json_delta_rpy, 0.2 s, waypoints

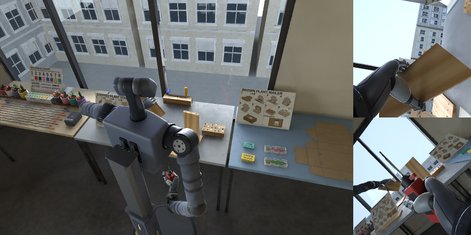R 153 -16 943, 37 93 5, 89 -37 26, 0, tips 24 33 125, 21 47 112, 6 33 95, -8 33 95, -26 44 104. L 542 361 1087, 61 48 -63, -78 48 -40, 96, tips 16 16 121, 21 -111 121, 4 -110 125, -12 -109 121, -28 -103 103. Base. Camera -530 -597 2225, 62 41 -67, 49 -87 -8

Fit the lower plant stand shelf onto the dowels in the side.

{"right": {"position": {"x": -0.9, "y": 0.0, "z": 0.5}, "rotation": {"roll": -0.2, "pitch": 0.0, "yaw": 0.0}, "thumb": {"thumb_x": -3.7, "thumb_y": 20.6, "thumb_z": -5.4}, "index": {"index_x": -1.2, "index_y": -13.7, "index_z": -8.3}, "middle": {"middle_x": 0.6, "middle_y": -7.2, "middle_z": -17.1}, "ring": {"ring_x": 2.1, "ring_y": -7.5, "ring_z": -10.2}, "little": {"little_x": 9.1, "little_y": -8.3, "little_z": -5.8}}, "left": {"position": {"x": -12.5, "y": -22.2, "z": -9.1}, "rotation": {"roll": 4.2, "pitch": -2.7, "yaw": -3.6}, "thumb": {"thumb_x": -5.3, "thumb_y": -18.1, "thumb_z": 3.0}, "index": {"index_x": 0.0, "index_y": 10.5, "index_z": 3.0}, "middle": {"middle_x": -0.5, "middle_y": 11.9, "middle_z": 1.7}, "ring": {"ring_x": 0.4, "ring_y": 11.6, "ring_z": 2.8}, "little": {"little_x": 0.0, "little_y": 0.0, "little_z": 0.1}}, "base": {"forward": -0.1, "left": 0.0, "turn_left": 0.0}}
